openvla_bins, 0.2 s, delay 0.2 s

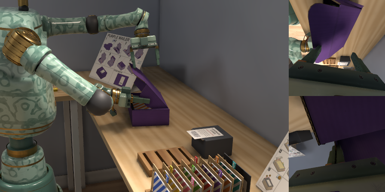R 11 19 1654, 98 13 14, -9 -34 94, 2. L 8 -141 1723, 14 99 -3, 98 -13 11, 96. Base. Camera 647, 1 -95 -31

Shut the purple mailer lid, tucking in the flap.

128 128 128 128 128 128 0 129 148 133 127 130 143 221 128 128 128
